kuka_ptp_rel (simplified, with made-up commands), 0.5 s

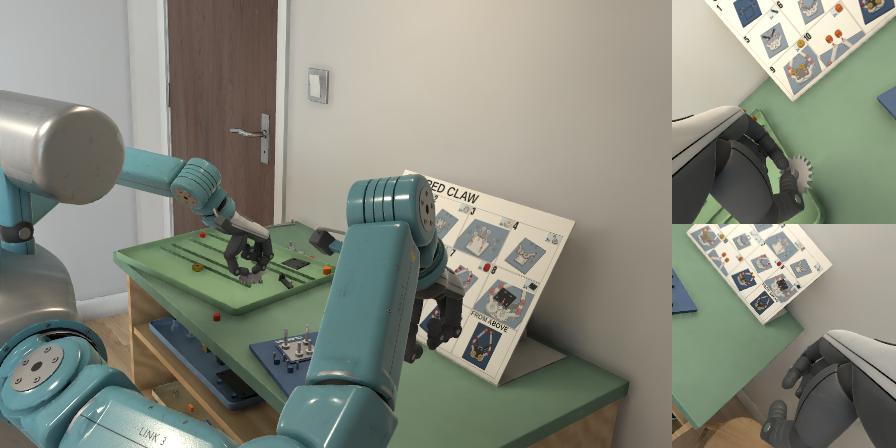R joints 140 83 -80 113 95 -90 23, 490 -392 208, 0 0 -100, 99 15 0, 8, tips 18 30 107, 18 63 108, 6 43 74. L joints 132 42 -102 111 70 -76 75, 612 171 88, 1 1 -100, -100 -6 -1, 2, tips 17 -34 107, 18 -56 108, 7 -45 62. Torso joints 107. Base. Camera -32 -844 574, 61 73 -30, 77 -63 5

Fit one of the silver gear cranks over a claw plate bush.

L: PTP_REL {A1 -3.18, A2 -2.16, A3 3.30, A4 -3.75, A5 4.78, A6 9.54, A7 -20.27}
L: GRIP(0.0)
